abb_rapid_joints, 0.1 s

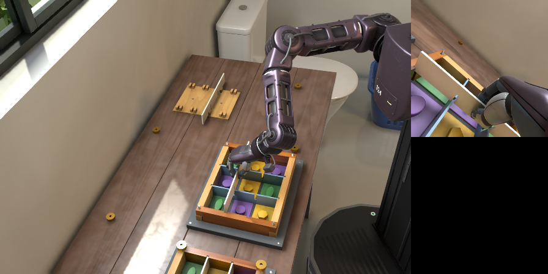R joints 100 -2 -124 84 63 -77 126, 558 38 77, 10 -4 -99, 86 -50 11, 0, tips 13 35 104, 20 45 106, 5 46 105, -9 36 47, -18 35 43. Torso joints 651. Base. Camera 766 947 1076, -10 -74 -67, -98 20 -7
MoveAbsJ [99.6,-1.5,-124.3,84.0,63.4,-77.4,125.8], vmax, fine, tool0;
g_MoveTo 0.0;
Set_thumb [12.6,35.4,104.2];
Set_index [20.1,45.2,105.5];
Set_middle [5.3,45.6,104.6];
Set_ring [-8.5,35.8,47.2];
Set_little [-18.2,34.6,42.6];
Set_torso [651.0];
Set_base [0.0,0.0,0.0];

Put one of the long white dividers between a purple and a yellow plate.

MoveAbsJ [97.4,-1.7,-123.6,83.2,61.0,-79.2,126.3], vmax, fine, tool0;
Set_thumb [19.6,74.3,76.3];
Set_index [14.1,21.2,91.5];
Set_middle [3.3,26.6,92.6];
Set_ring [-8.6,35.9,47.0];
Set_little [-17.9,34.7,42.5];
